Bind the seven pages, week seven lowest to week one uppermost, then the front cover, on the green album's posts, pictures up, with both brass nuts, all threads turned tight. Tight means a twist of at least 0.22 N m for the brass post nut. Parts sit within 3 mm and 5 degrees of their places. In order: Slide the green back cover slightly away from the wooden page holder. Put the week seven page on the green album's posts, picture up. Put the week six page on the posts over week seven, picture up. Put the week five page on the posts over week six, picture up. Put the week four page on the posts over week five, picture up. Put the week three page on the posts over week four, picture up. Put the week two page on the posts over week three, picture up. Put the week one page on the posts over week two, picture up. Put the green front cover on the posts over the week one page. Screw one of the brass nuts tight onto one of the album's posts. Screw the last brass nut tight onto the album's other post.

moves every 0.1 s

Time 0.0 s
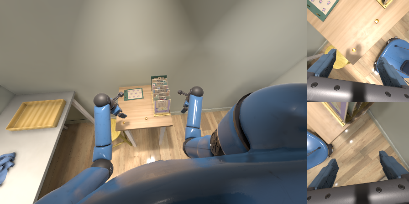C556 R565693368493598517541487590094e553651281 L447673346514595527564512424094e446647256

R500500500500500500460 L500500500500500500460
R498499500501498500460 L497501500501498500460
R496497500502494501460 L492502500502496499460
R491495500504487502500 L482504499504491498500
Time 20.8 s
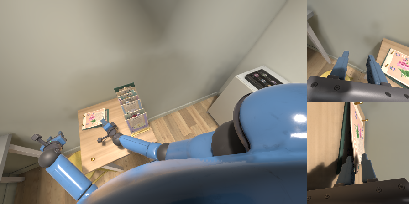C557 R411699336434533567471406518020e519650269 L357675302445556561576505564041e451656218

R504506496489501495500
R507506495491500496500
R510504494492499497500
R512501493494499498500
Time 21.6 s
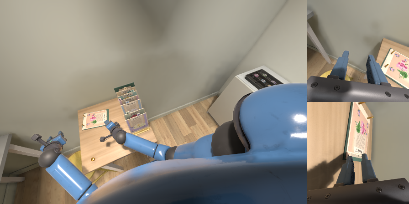C557 R419695331435545561466411529020e529654265 L357675302445556561576505564041e451656218

R498465507511498502500
R491456513516496502500
R485448517520495503500
R482443518524494503500
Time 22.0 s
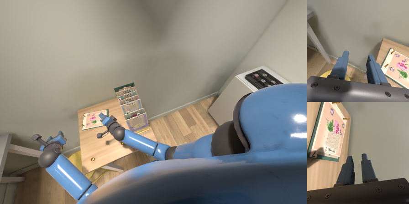C557 R415674338429526566468405502020e529654266 L357675302445556561576505564041e451656218

R481441517528493502500
R481439515530493501500
R481440512530493500500
R483442509529493499500
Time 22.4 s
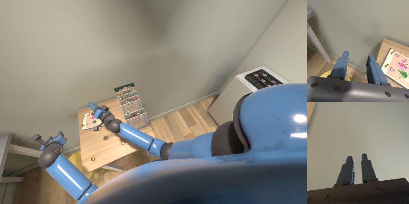C557 R406648344422496563469415457020e524652270 L357675302445556561576505564041e451656218

R486446507528493499500
R490449507527492499500
R495452510526489498500
R502457514525486497500
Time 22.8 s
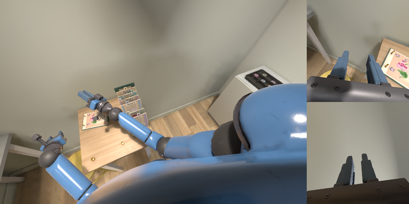C557 R403626348414476545476441423020e520649276 L357675302445556561576505564041e451656218

R511467518522483495500
R522479520518481491500
R534494522513481486500
R544506523509482482500
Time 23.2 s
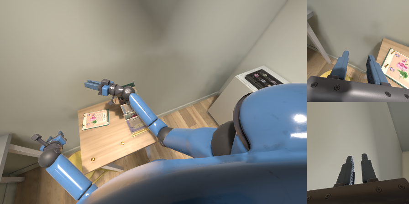C557 R415620357402485514492465407020e521646288 L357675302445556561576505564041e451656218

R551516522506483480500
R555522520503486478500
R558524519500489477500
R559525516499491478500
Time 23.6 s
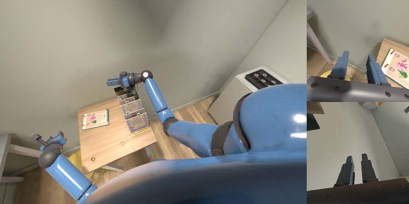C557 R440629366402519495499469405020e528643299 L357675302445556561576505564041e451656218

R558525513498492479500
R554525510499492480500
R546524507502490481500
R536524504505486484500
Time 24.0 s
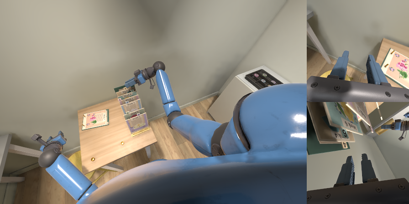C557 R463640370413547483503469405020e534640307 L357674302445556561576505564041e451656218

R526522502508482487500
R518521500509481490500
R512521498508481493500
R507520497507483496500
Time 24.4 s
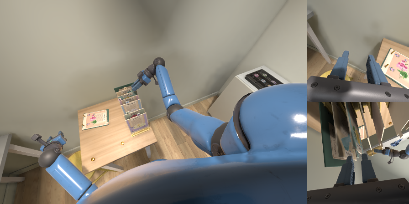C557 R471650370428560466526479406020e533634314 L357675302445556561576505564041e451656217

R505518496505486498500
R504516496503491499500
R503514496501495499500
R502511497
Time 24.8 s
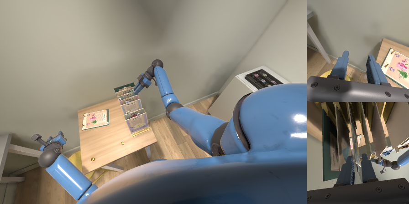C557 R472657369433563460538482409020e532633316 L357675302445556561576505564041e451656218

R501507498
R500504499
R500502500
hold
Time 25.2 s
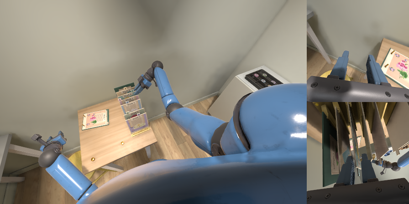C557 R472659368433563460538482409020e533633315 L357675302445556561576505564041e451656218

hold
R500499500500500500480
hold
hold
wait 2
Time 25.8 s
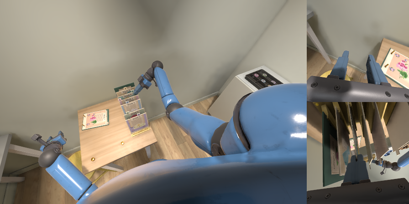C557 R472659368433563460538482409002e533633315 L357675302445556561576505564041e451656218

hold
hold
R500498500
R499495500
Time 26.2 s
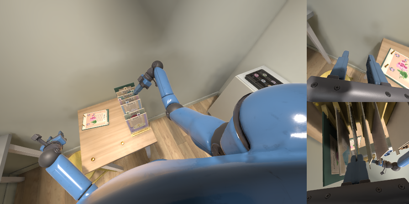C557 R472659368433563460538482409002e532633315 L357675302445556561576505564041e451656218

R495491499
R491488499499501500500
R482485498498503501500
R473482496497504502500
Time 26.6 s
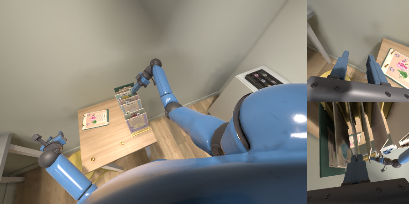C557 R468654368432562460536481409002e530632316 L357675302445556561576505564041e451656218

R463480492496505503500
R454479489494506504500
R448479485492507504500
R444479482490508505500
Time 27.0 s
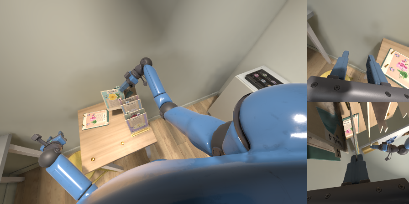C557 R448645364426555461529474408002e523631315 L357675302445556561576505564041e451656218

R443479479489508505500
R444480477488509505500
R444485477487510504500
R444492479488511503500
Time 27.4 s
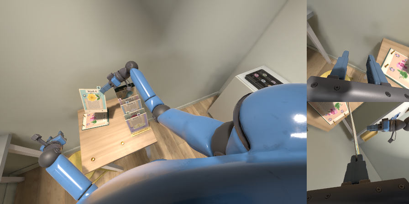C557 R423637354417542463519459411002e514630311 L357675302445556561576505564041e451656218

R444501481489514502500
R444509483489517501500
R445519485490519500500
R447526485492521499500
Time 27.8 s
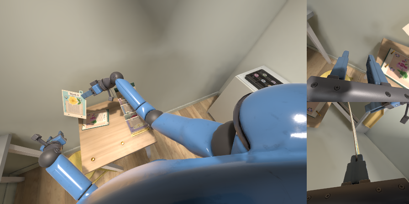C557 R397640347409536477499445417002e505631303 L357675302445556561576505564041e451656218

R451529482494522500500
R455530480495522502500
R465528478494521505500
R476526477493520507500
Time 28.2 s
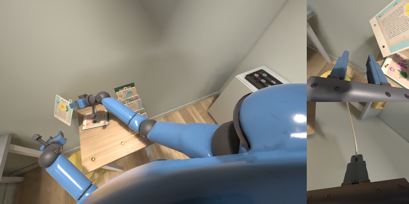C557 R377652339405531504476436427002e499633291 L357675302445556561576505564041e451656218

R490526480491519509500
R503525485489518511500
R517525491486518512500
R526526497484517512500
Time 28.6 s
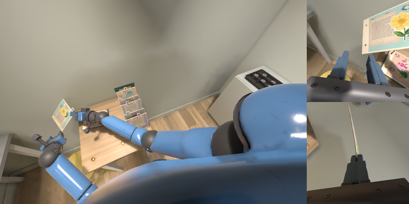C557 R376662332405520524469423444002e503641280 L357675302445556561576505564041e451656218

R533527501484517512500
R539528503484518511500
R541528503485517510500
R541528504486517509500
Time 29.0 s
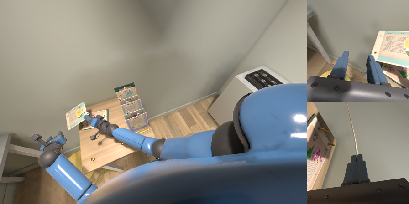C557 R393676333413511548475406477002e515648272 L357675302445556561576505564041e451656218

R537526504489515507500
R531522503492511506500
R521517502495507504500
R513512501497505502500
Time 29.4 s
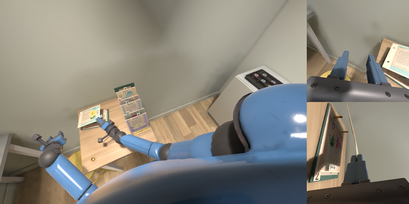C557 R406685334421511560481402493002e522651268 L357674302445556561576505564041e451656218

R506507500498503501500
R502504500
hold
hold
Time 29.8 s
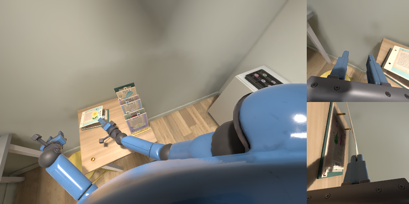C557 R409688334423511563483402496002e523652268 L357675302445556561576505564041e451656218

hold
R500502501502499501500
R500504501503499501500
R500504500
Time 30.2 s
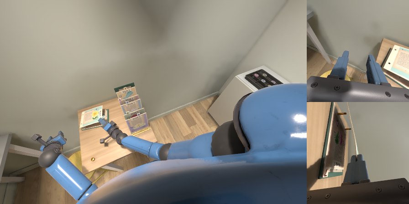C557 R409689334422509562483402493002e522651269 L357675302445556561576505564041e451656218

R500504499501500500500
R500504499
R500503500
R500501500
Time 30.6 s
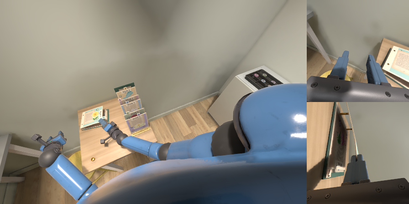C557 R409691334422508562483402492002e521651269 L357675302445556561576505564041e451656218

hold
hold
R500501500
R500501501
R500500502
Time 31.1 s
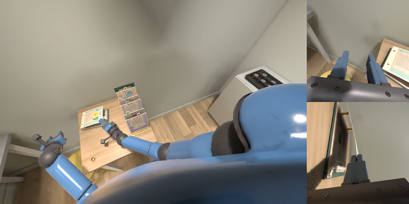C557 R409691334422508562483402492002e520651269 L357675302445556561576505564041e451656218

R500501501
R500502499
R500504499
R500506499
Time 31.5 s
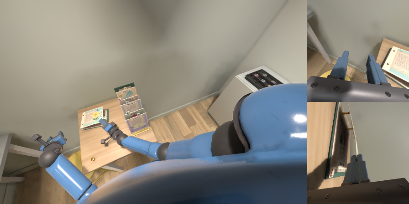C557 R409693334422508563483402492002e520650269 L357675302445556561576505564041e451656218

R500507499
R500506500
R500503500
hold
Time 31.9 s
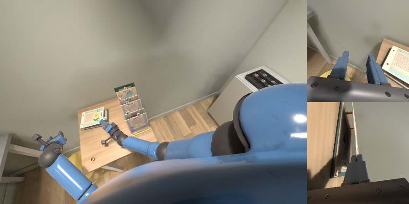C557 R409695334422508563483402492002e518650270 L357675302445556561576505564041e451656218

hold
hold
R500499499
hold
R501499499
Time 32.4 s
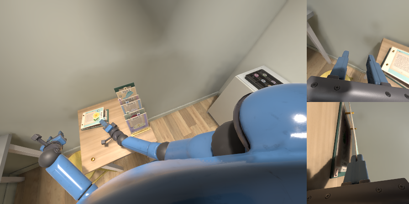C557 R409695334422508563483402492002e518650270 L357675302445556561576505564041e451656218

hold
R501500500
hold
R500501501
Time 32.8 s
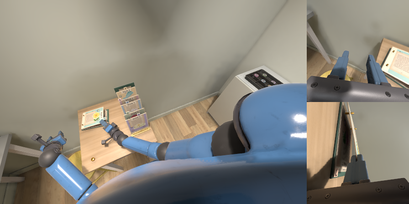C557 R409695334422508562483402492002e519650270 L357675302445556561576505564041e451656218

R499501501
hold
R499499500
hold
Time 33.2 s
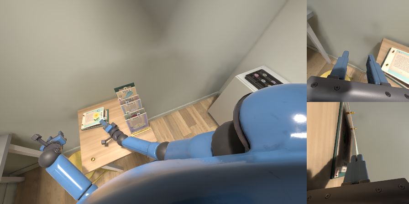C557 R409695334422508563483402492002e518650270 L357675302445556561576505564041e451656218

hold
hold
R500500500500500500518
hold
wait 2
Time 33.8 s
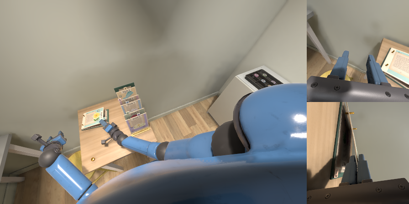C557 R409695334422508562483402492014e518650270 L357675302445556561576505564041e451656218

hold
hold
hold
R501501501499500499500
